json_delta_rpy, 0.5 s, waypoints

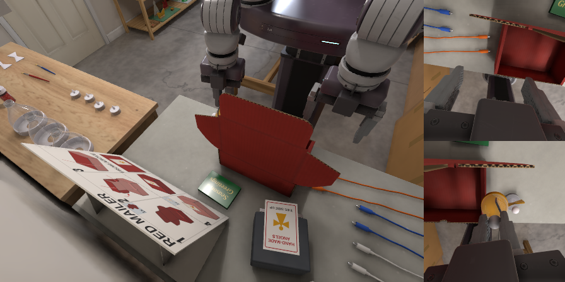R 388 -114 196, 2 -1 -100, 22 -98 1, 19. L 387 149 236, 0 0 -100, 0 -100 0, 94. Base. Camera 759 118 615, -47 -37 -80, -52 85 -8

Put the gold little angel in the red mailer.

{"right": {"position": {"x": -15.6, "y": 79.6, "z": -16.1}, "rotation": {"roll": 0.6, "pitch": 0.6, "yaw": 13.2}, "grip": 0.10}, "left": {"position": {"x": 0.7, "y": 0.5, "z": -0.3}, "rotation": {"roll": -0.1, "pitch": 0.0, "yaw": 0.0}}, "base": {"forward": 0.1, "left": 0.0, "turn_left": 0.0}}
